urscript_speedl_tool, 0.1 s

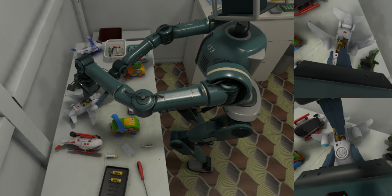R -263 820 634, -62 53 -57, -71 -8 70, 46. L -289 771 611, -18 98 -6, -72 -9 69, 0. Base. Camera 1614, 0 79 62, 100 0 0

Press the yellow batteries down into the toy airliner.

speedl(in_tool([0.000, 0.000, 0.000, 0.00, 0.00, 0.00]), a=5) # right
rq_move(170) # right
speedl(in_tool([0.063, -0.023, -0.035, -0.02, -0.30, -0.05]), a=5) # left
rq_move(253) # left
set_base([0.000, 0.000, 0.00])
